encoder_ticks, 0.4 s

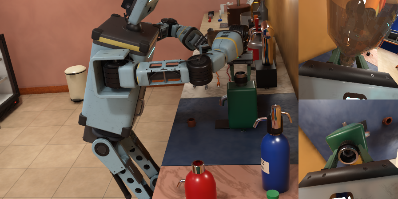R joints 108 6 -75 71 83 -103 162, 536 3 232, 0 1 -100, -99 13 0, 59. L joints 102 78 -96 130 38 12 43, 447 162 306, 48 -88 0, -88 -48 2, 44. Torso joints 460. Base. Camera 514 -1745 889, -21 90 -38, 98 17 -13
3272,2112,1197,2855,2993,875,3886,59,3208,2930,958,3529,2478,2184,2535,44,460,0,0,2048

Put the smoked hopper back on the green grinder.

3271,2110,1199,2844,3001,869,3879,74,3207,2929,959,3530,2479,2183,2534,39,460,0,0,2048
